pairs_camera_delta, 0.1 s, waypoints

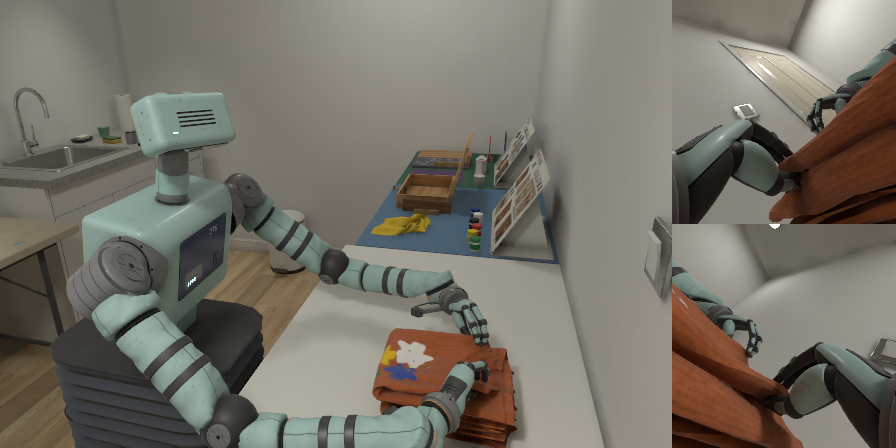R 248 284 899, 60 32 73, 39 -92 8, 15, tips 13 25 105, 17 51 106, 3 54 105. L 282 236 1013, 22 81 -55, -11 58 81, 16, tips 12 -24 105, 17 -52 106, 4 -52 106. Base. Camera 690, -3 -94 -35

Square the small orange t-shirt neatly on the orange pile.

R: position x=+0 y=+0 z=+0 rotation rx=-0.1 ry=-0.7 rz=-0.3 grip=-10 thumb thumb_x=+0 thumb_y=+5 thumb_z=+0 index index_x=+0 index_y=-7 index_z=+0 middle middle_x=+0 middle_y=-5 middle_z=+0 | L: position x=+0 y=+0 z=+0 rotation rx=+0.4 ry=+0.2 rz=+0.3 grip=-10 thumb thumb_x=+0 thumb_y=-5 thumb_z=+0 index index_x=+0 index_y=+6 index_z=+0 middle middle_x=+0 middle_y=+6 middle_z=+0 | base forward=+0 left=+0 turn_left=+0.0
